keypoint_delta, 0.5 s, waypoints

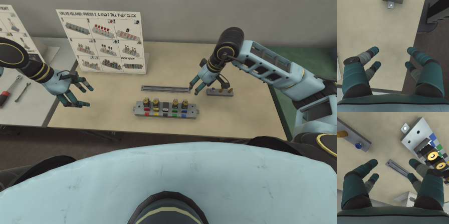R 152 437 324, -9 99 11, -80 0 -60, 64, tips 19 -39 131, 19 41 131, -19 42 132, -19 -42 131. L -351 407 245, 22 98 2, 7 0 -100, 58, tips 19 37 131, 19 -37 131, -19 -36 131, -19 37 131. Base. Camera 573, 0 92 40, 100 0 0

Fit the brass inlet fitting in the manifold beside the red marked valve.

R588550562479501480526501509t500514500i500485500m500484500r500515500 L500500500501500496500500505t500500500i500500500m500500500r500500500 B500500500
